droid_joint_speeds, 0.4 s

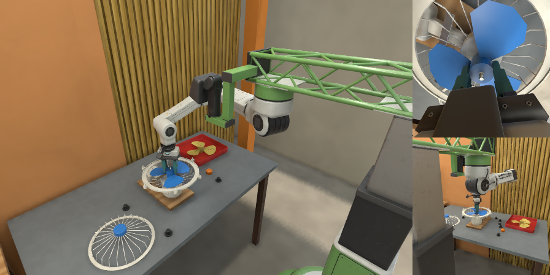R joints 21 94 -110 101 -89 70 -49, 718 213 170, 0 0 -100, -78 -62 0, 42. Torso joints 450. Base. Camera -92 765 873, 62 -62 -48, -71 -71 -1

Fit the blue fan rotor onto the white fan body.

[-0.01, -0.01, -0.01, -0.01, -0.01, -0.01, 0.00, 0.36, 0.000, 0.000, 0.000, 0.000]
